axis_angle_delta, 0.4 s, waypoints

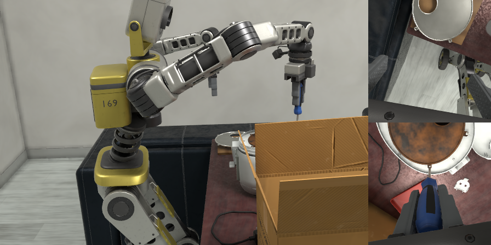R 502 -90 321, -4 -1 -100, 62 78 -3, 24. L 287 391 241, 0 0 -100, 0 -100 0, 110. Base. Camera 97 -1621 817, 3 94 -33, 100 -6 -7

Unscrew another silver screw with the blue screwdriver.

right position: 0.0 0.1 0.0; rotation: -0.04 -0.01 -1.00 49.4; gripper: 0.0
left position: 0.0 0.0 0.0
